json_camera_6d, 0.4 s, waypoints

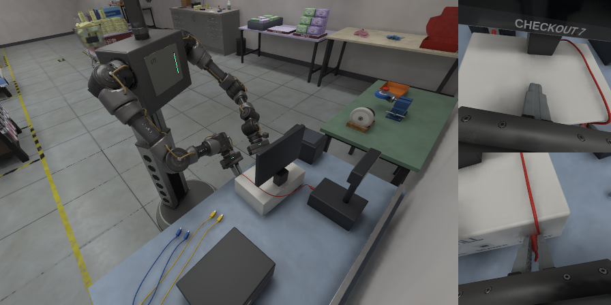R 57 125 1074, 46 88 9, -77 45 -44, 11. L 188 62 1046, 37 92 -12, -90 33 -29, 0. Base. Camera 871, -6 -74 -67
{"right": {"position": [0.057, 0.125, 1.074], "rotation": [0.430, -0.139, -0.892, -0.775, 0.451, -0.443], "gripper": 0.011}, "left": {"position": [0.188, 0.062, 1.046], "rotation": [0.233, -0.215, -0.948, -0.898, 0.328, -0.295], "gripper": 0.000}, "base": [0.000, 0.000, 0.000]}

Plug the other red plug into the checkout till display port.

{"right": {"position": [0.063, 0.129, 1.070], "rotation": [0.410, -0.161, -0.898, -0.774, 0.460, -0.436], "gripper": 0.000}, "left": {"position": [0.192, 0.072, 1.053], "rotation": [0.242, -0.188, -0.952, -0.898, 0.328, -0.293], "gripper": 0.000}, "base": [0.000, 0.000, 0.000]}
